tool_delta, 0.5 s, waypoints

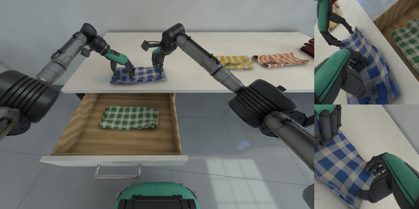R 5 335 513, 1 100 1, -39 0 92, 50, tips 15 14 124, 21 79 125, 4 79 125, -13 79 122, -28 82 109. L -179 355 475, 0 100 0, -100 0 -3, 56, tips 15 -13 125, 21 -84 126, 4 -83 125, -12 -77 122, -27 -79 109. Base. Head 0 35. Camera 1151, 0 79 62, 100 0 0

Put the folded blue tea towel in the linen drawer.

R500500519500500500501t500500500i500500500r500500500l500500500 L500501502500500500501t500500500i500500500m500501500r500499500l500499500 B500500500
